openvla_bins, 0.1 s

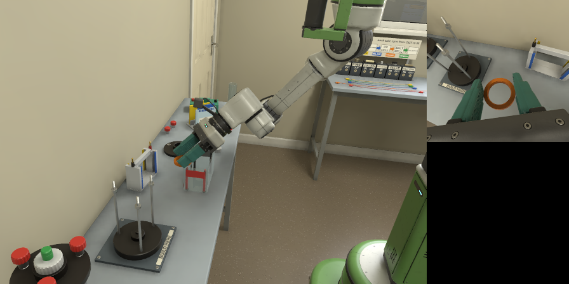R -88 40 886, -77 63 8, -29 -46 84, 48. Base. Camera 619, 5 -88 -46

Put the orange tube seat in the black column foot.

128 128 128 128 128 128 110 127 134 128
